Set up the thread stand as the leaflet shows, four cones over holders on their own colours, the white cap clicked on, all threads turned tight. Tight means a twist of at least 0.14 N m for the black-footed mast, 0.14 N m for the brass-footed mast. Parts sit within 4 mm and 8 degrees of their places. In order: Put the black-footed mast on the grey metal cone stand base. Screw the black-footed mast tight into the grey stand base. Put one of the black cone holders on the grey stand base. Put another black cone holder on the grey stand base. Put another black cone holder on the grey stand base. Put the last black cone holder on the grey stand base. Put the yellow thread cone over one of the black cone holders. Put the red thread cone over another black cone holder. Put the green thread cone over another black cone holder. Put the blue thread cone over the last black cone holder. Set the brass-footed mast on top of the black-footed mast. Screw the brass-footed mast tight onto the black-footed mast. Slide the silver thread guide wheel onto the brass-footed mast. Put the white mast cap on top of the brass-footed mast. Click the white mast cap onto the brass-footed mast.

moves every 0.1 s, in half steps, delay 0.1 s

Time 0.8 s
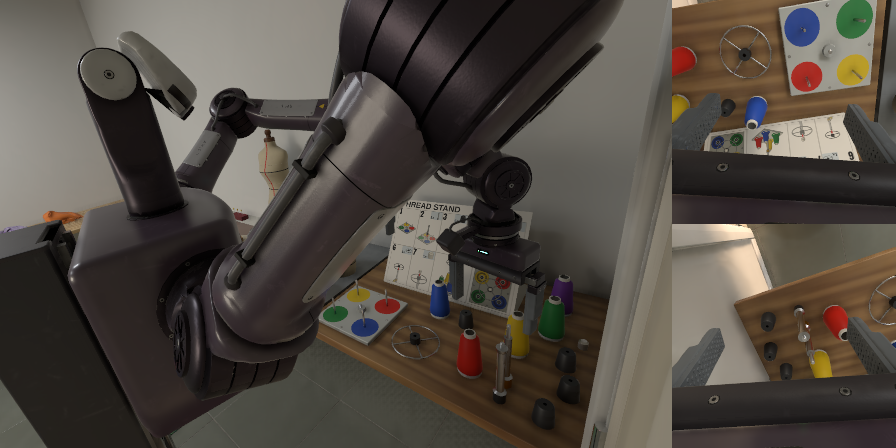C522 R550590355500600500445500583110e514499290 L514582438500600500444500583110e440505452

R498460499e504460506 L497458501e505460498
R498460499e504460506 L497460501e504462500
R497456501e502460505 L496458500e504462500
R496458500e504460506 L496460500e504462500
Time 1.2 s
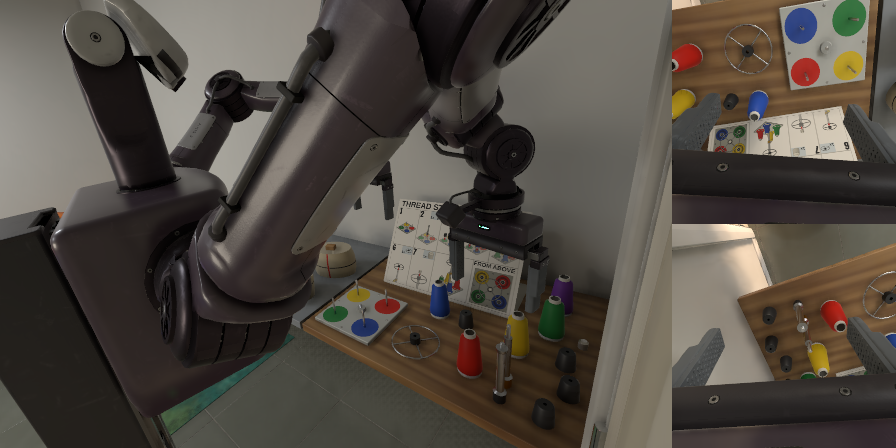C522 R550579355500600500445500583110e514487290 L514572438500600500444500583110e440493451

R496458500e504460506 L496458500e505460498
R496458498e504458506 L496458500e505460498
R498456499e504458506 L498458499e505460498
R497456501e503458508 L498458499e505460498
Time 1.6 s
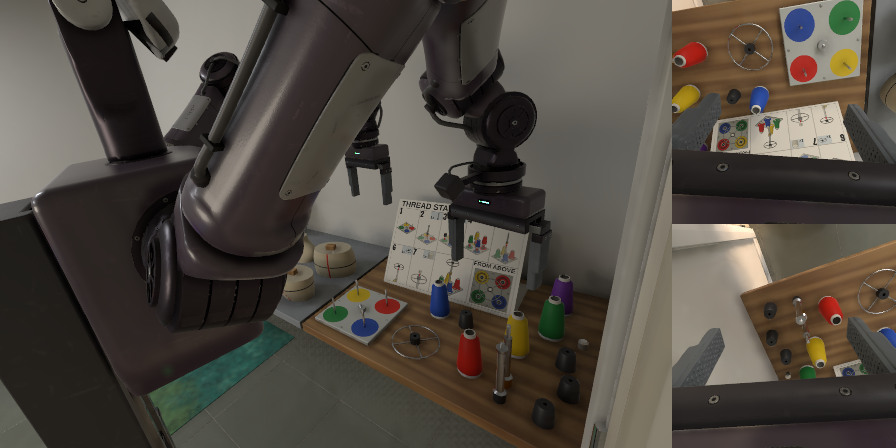C522 R550571355500600500445500583110e514480290 L514564438500600500444500583110e440486451

R497458501e503458508 L497458501e505462498
R496458500e502458505 L496456500e503460497
R496458500e504460506 L496460500e504462500
R496458500e504460506 L496458500e505462498
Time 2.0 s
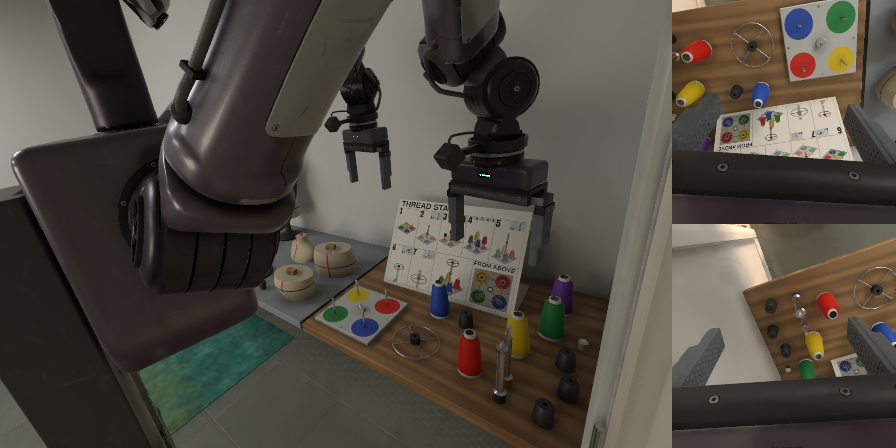C522 R550562355500600500445500583110e514471290 L514555438500600500444500583110e440477451

R498458499e504460506 L496458500e505462498
R498458499e504460506 L497458501e505462498
R497462501e506462507 L498464499e506464501
R496472500e509464509 L496474498e508466502
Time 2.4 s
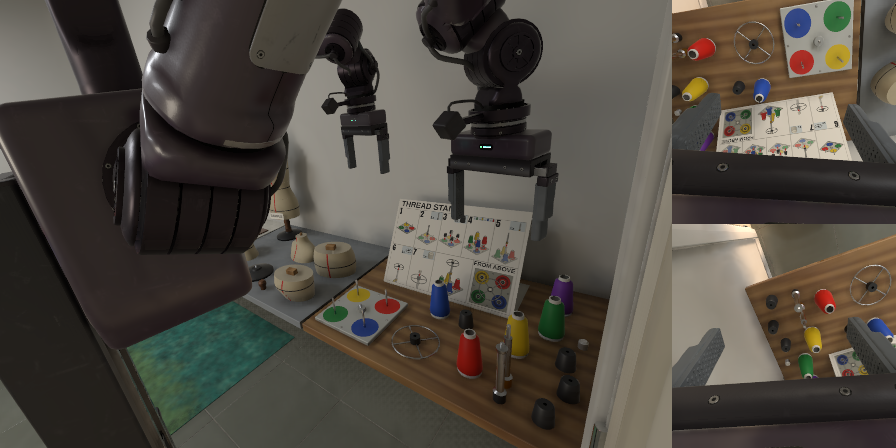C522 R550553355500600500445500583110e514462290 L514546438500600500444500583110e440468451

R496484500e507476508 L496484500e506478501
hold
hold
hold
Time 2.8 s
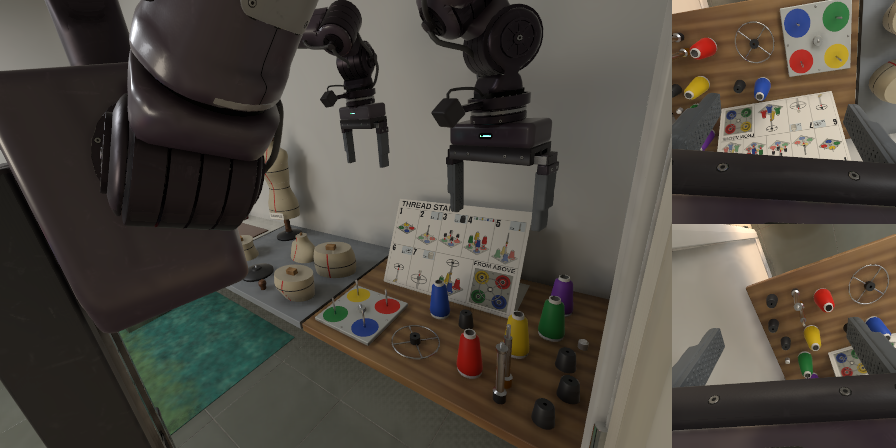C522 R550551355500600500445500583110e515457290 L514543438500600500444500583110e440463452

hold
hold
B501501501
B505505503
L497498501 B513511508
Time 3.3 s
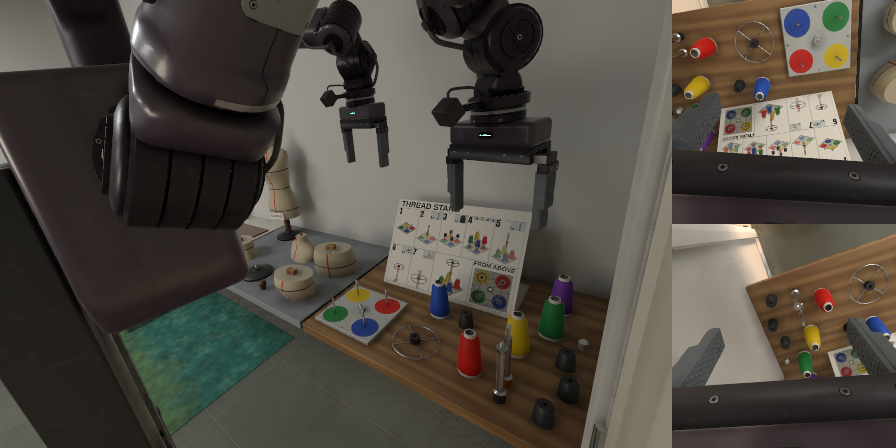C522 R550551356500600500444500583110e515457292 L514543439500600500444500583110e440463453

B522518513
B529525518
B535531522
R497498505 B540536525
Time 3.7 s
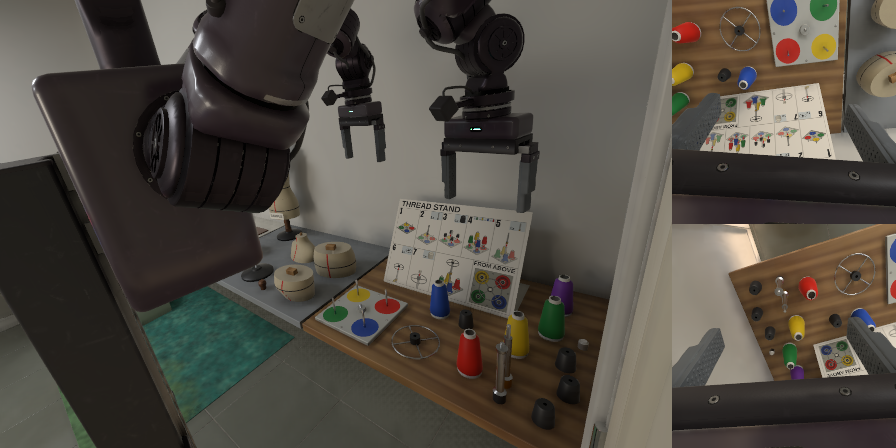C522 R554551378500600500440500580110e522457313 L514543459500600500440500580110e439463469

B543538526
B544539527
B543538528
B542537527
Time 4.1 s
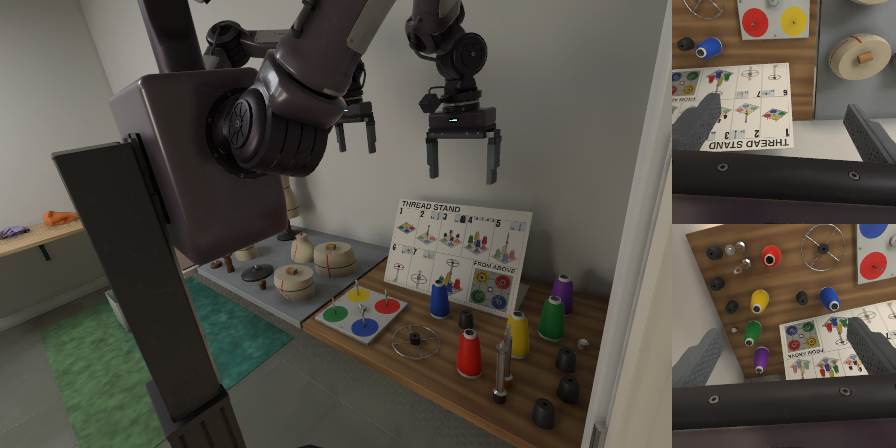C522 R557551410500600500434500575110e529457336 L511543488500600500434500575110e436463488

B539535525
B534531521
B529525518
B522519514
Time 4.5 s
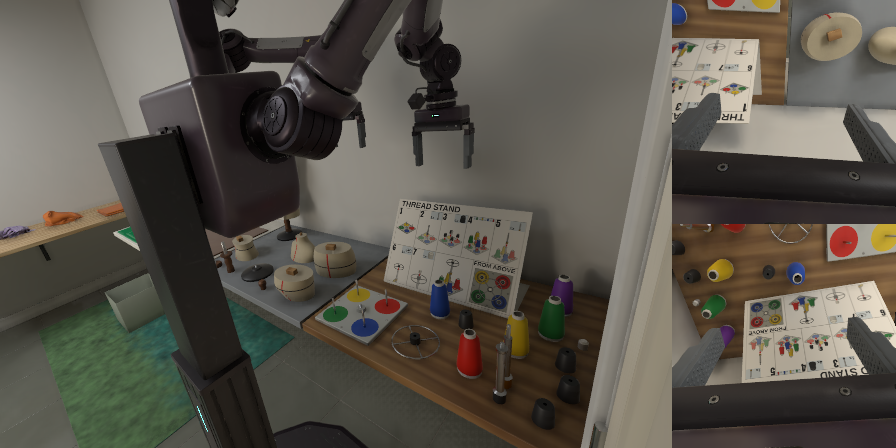C522 R557551441500600500429500571110e535457367 L506543516500600500429500570110e431463511

B514512509
hold
hold
hold
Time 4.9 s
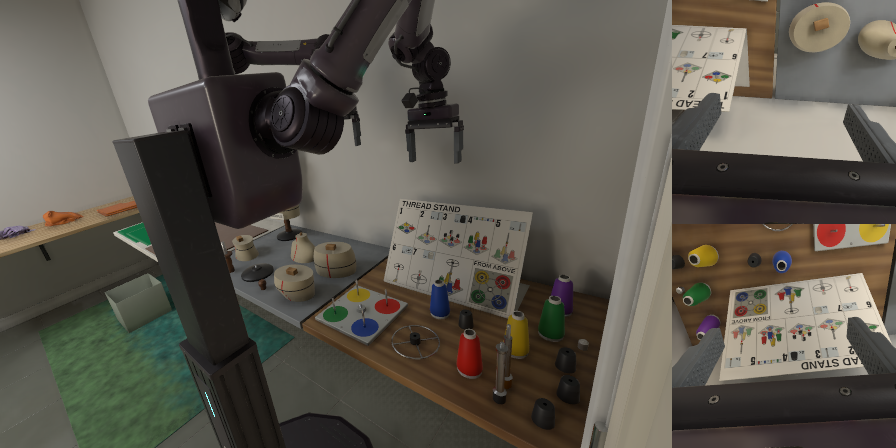C522 R557550451500600500428500569110e537457378 L503543524500600500427500569110e428463520

hold
hold
hold
hold
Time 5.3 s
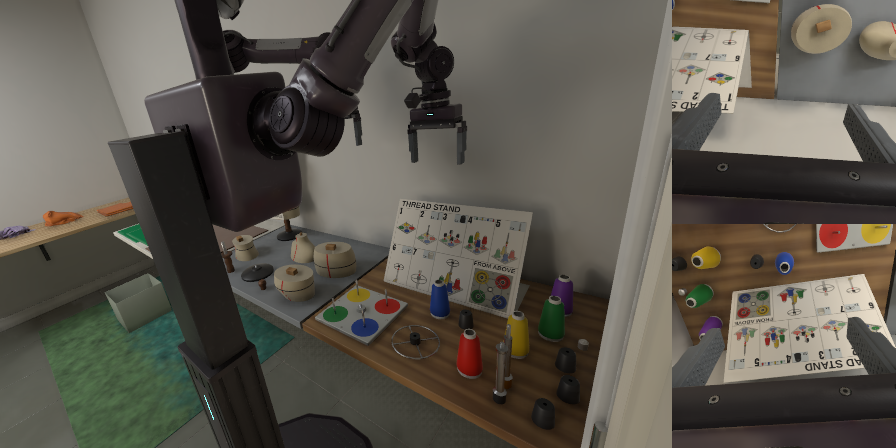C522 R557551449500600500428500569110e537457378 L504543522500600500428500569110e429463519

hold
hold
hold
hold
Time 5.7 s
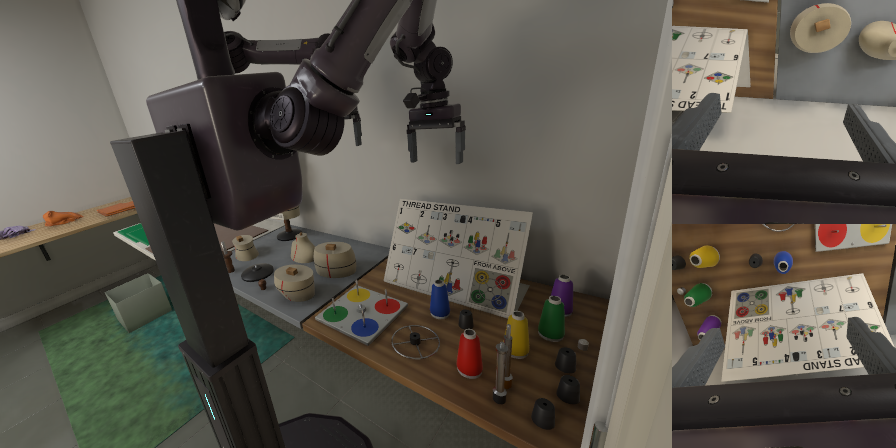C522 R557551449500600500428500569110e537457378 L504543523500600500428500569110e428463520

R501498498
R508498493499502497500
R518494480500504496500
R530490463502506492500
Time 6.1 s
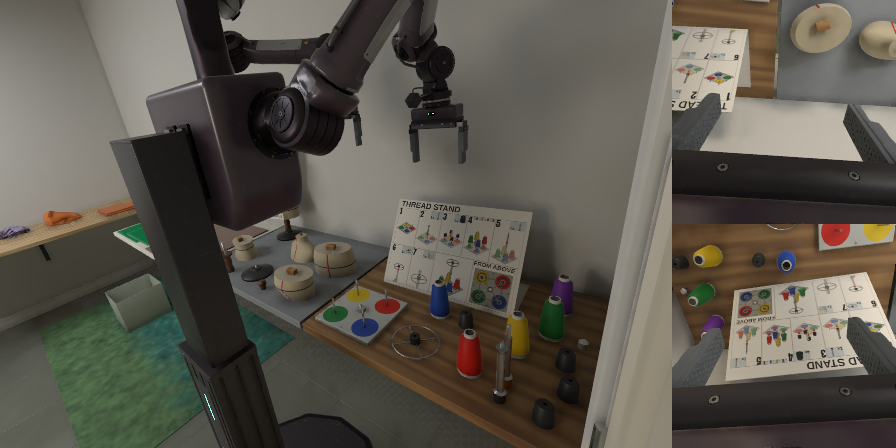C522 R559550448501600500428501570110e537457378 L504543523500600500428500569110e429463520

R540488448502508490500e487496472
R545488437501510489500e482494467
R550488426501510489500e483500461
R550492417501510489500e483506452
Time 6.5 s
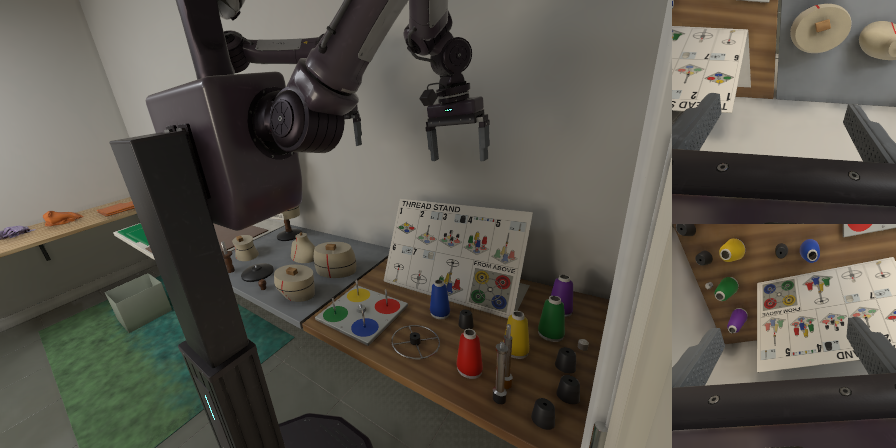C522 R568548436508600501433505574110e534457370 L504543523500600500428500569110e428463520

R548496410501512489500e481510447
R539502401500512491500e480516444
R530510397499510493500
R520518399498510495500
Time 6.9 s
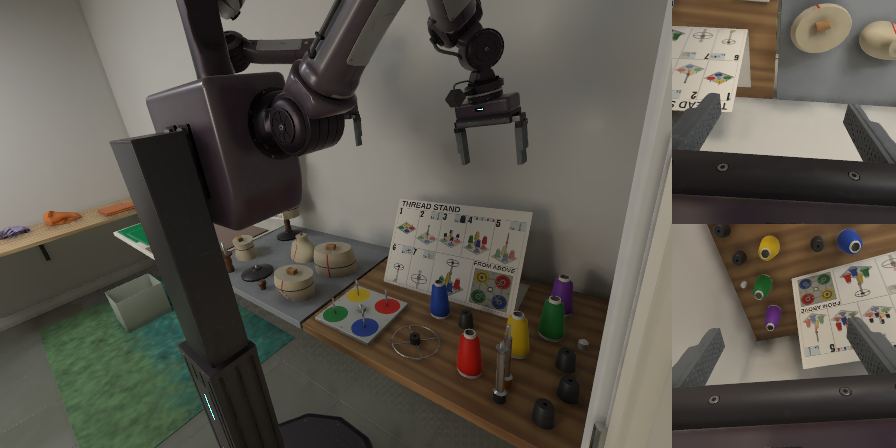C522 R579548416514599501440508579110e529460356 L504543523500600500428500569110e429463520

R508528402498508499500e483534446
R497538411499504502500e488542446
R490546422498502504500e490546449
R480552433497498505500e494550455
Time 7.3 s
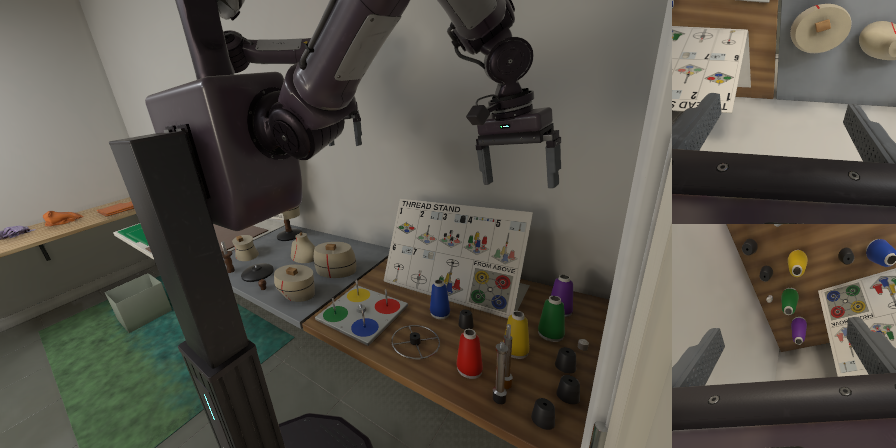C522 R581556396514599500444508582110e524467342 L504543523500600500428500569110e429463520

R472556447499496506500e496552461
R469556462498492508500e501552465
R467554471498490508500e506554474
R465552481498488508500e507552479
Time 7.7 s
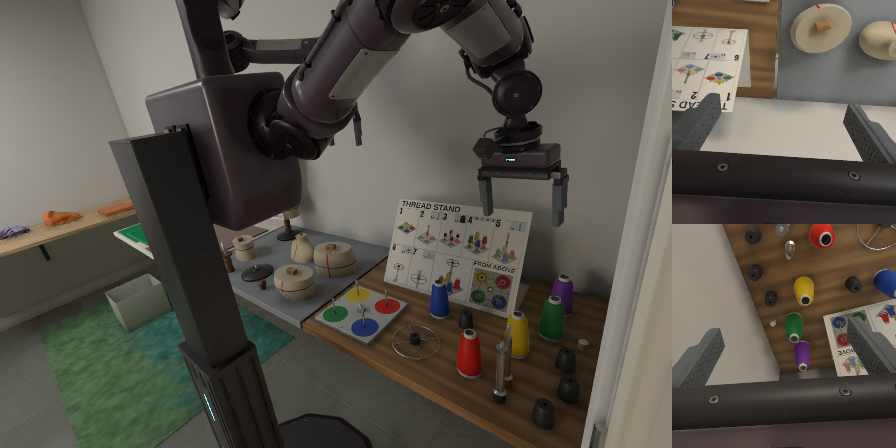C522 R575570384508600500439505579110e522481331 L504543523500600500428500569110e428463520

R465548490498488508500e511546485
R469540496499488506500e510542487
R472534498499488506500e510536492
R476526500499488506500e510532493
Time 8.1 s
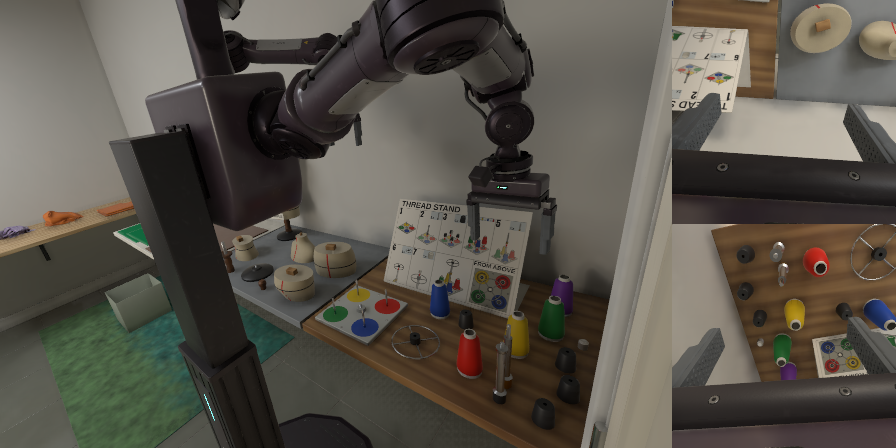C522 R569579383503600500432502573110e522488328 L504543523500600500428500569110e429463520

R479518501500492504500e508524497
R486512502501494503500e507516499
R491506500
hold
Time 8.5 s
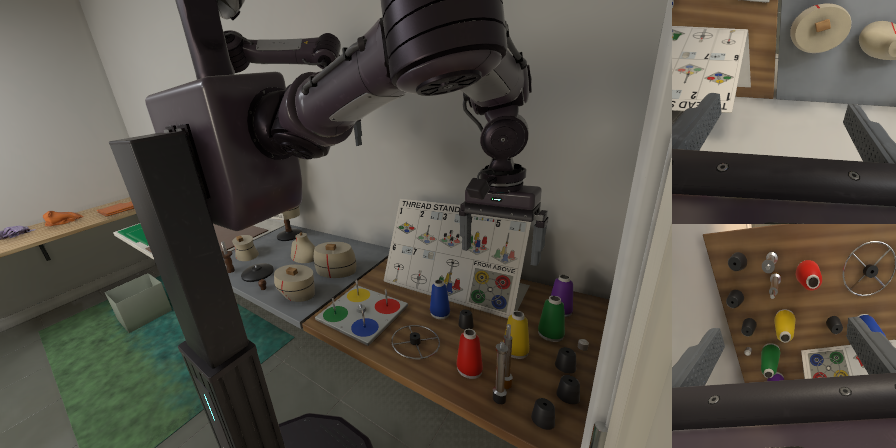C522 R566583383500600500428500569110e523493327 L504543523500600500428500569110e429463520

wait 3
R496496500
R493496501
hold
hold
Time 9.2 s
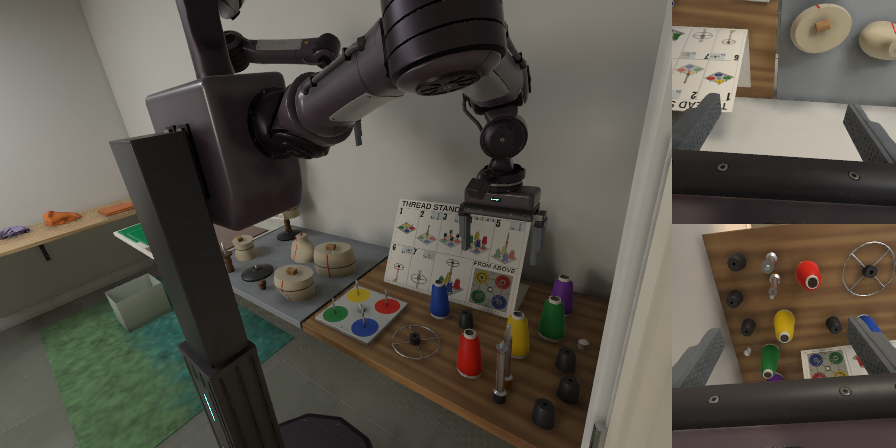C522 R566583384500600500428500569110e523493327 L504543523500600500428500569110e429463520

R497506492500494500460 L476514513
R498520486500486500460e500488504 L454530527
R496546485498474499460e510482511 L434544542
R495572487499460497500e520496514 L424552551
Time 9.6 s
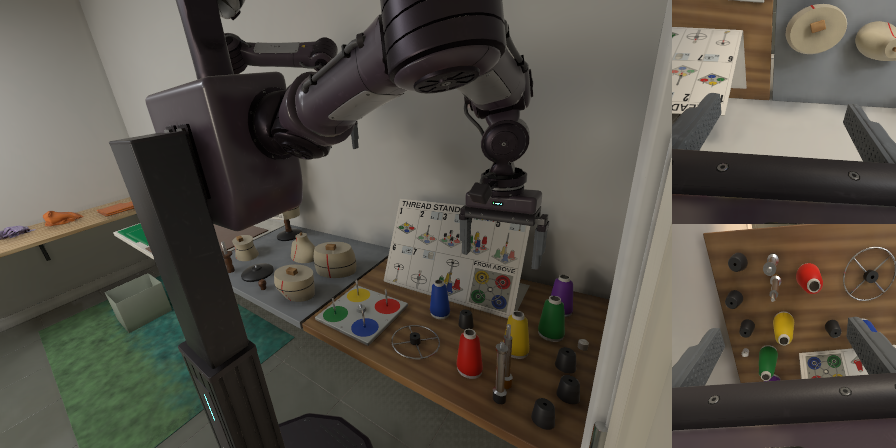C522 R566585382499600500424499565110e523491327 L500546526500600500428500569110e425465523

R495590487501448498500e527512513 L420556553
R498594486500442500460 L419556551
R499594484500444500460 L420556549
R497592483501448498470 L419556551e441528519
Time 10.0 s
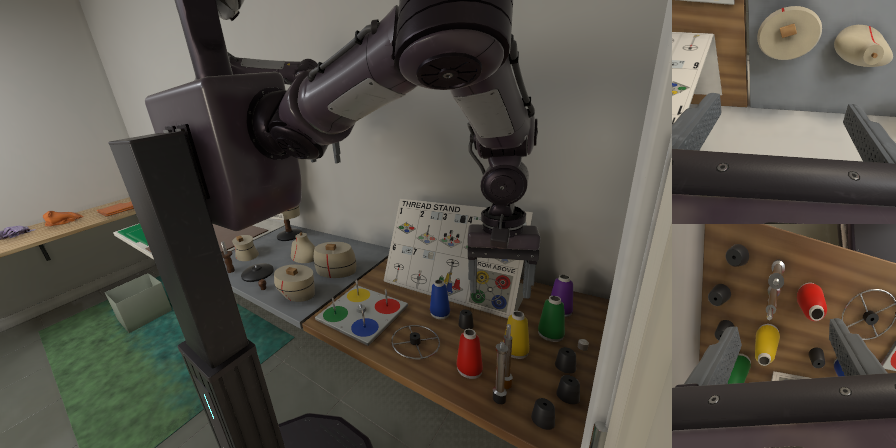C522 R565603379499600500406500534071e528493330 L483558537500600500428500569110e410470530

R495570482501462498500 L420554553e441538519
R495546482501478498500 L418554552e440550521
R496520489501490498500 L416558553e441550517
L418558552e443554513
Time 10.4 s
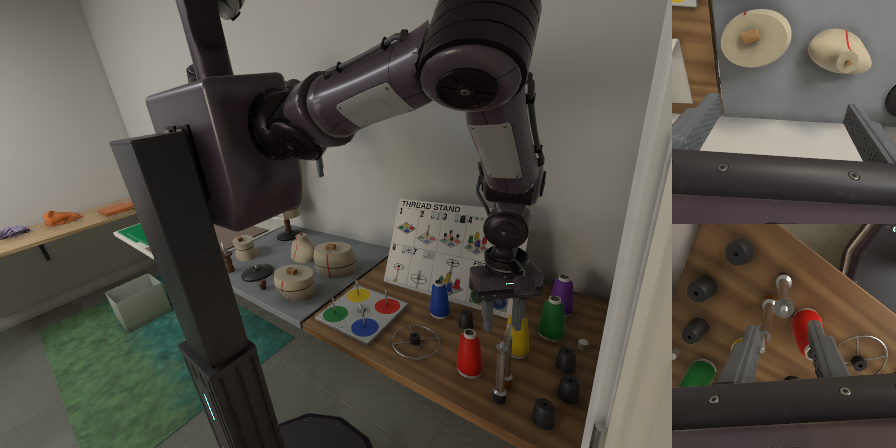C522 R565620375500600500400500506041e533497333 L466571548500600500428500569110e396479535

R498498499 L418556552e446554508
L420556553e446558503
L421554551
L425552547e460546497
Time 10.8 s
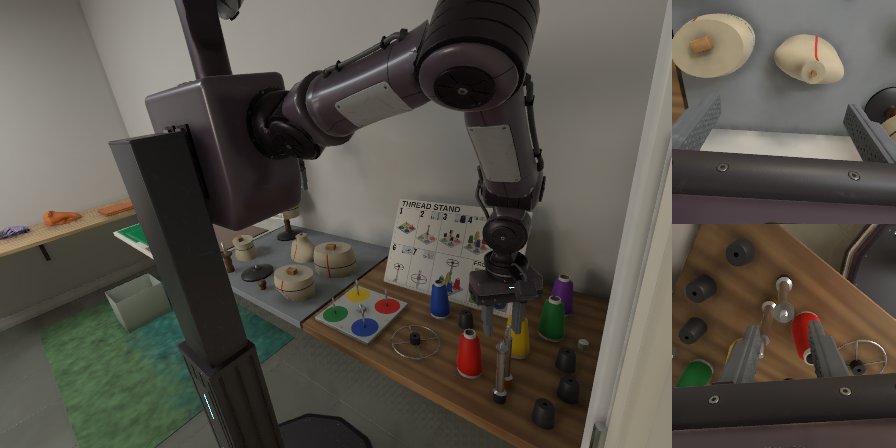C522 R565621375500600500400500504041e533497333 L449584560500600500428500569110e382492536

L440542538e469538496
L454532527e478528496
R498500499 L475516515
hold
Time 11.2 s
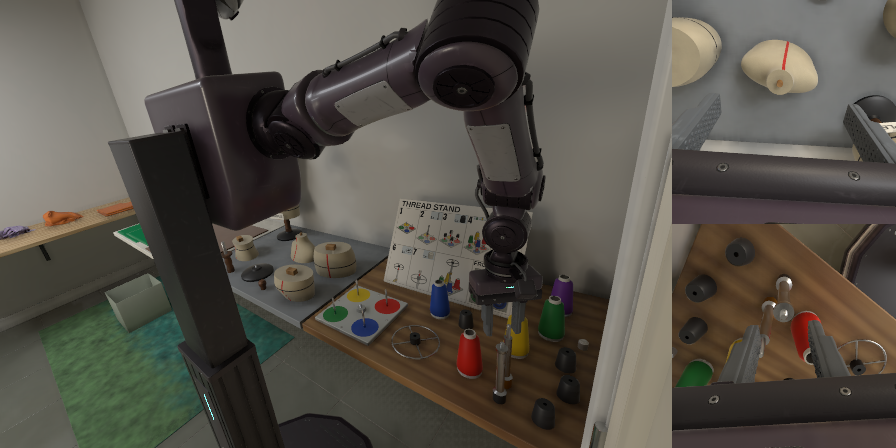C522 R565620375500600500400500504041e533497333 L435594569500600500428500569110e374500535

hold
hold
hold
hold
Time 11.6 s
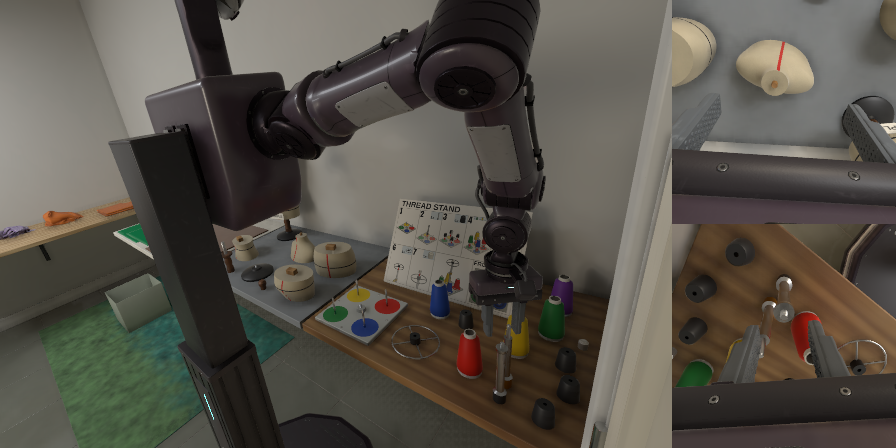C522 R565620375500600500400500504041e533497333 L435594569500600500428500569110e374500535

L496498498
hold
L496498498
hold
hold
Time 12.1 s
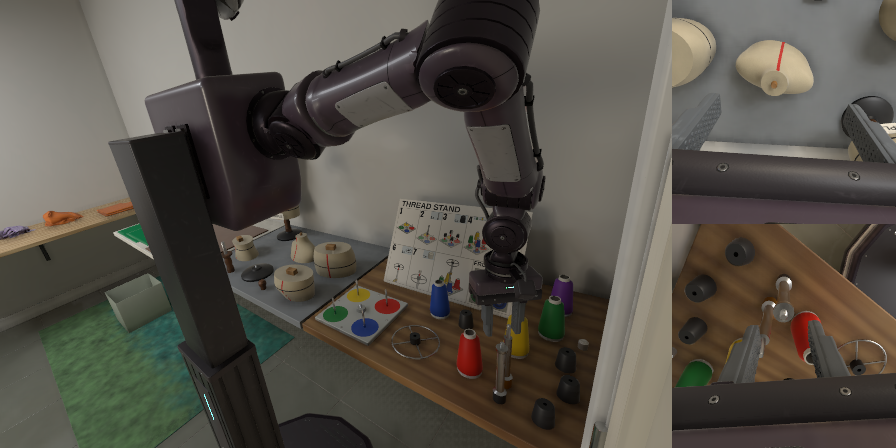C522 R565620375500600500400500504041e533497333 L434594569500600500428500569110e374501535

R499504493
R498514490
R497530492
R499544497
R499554497
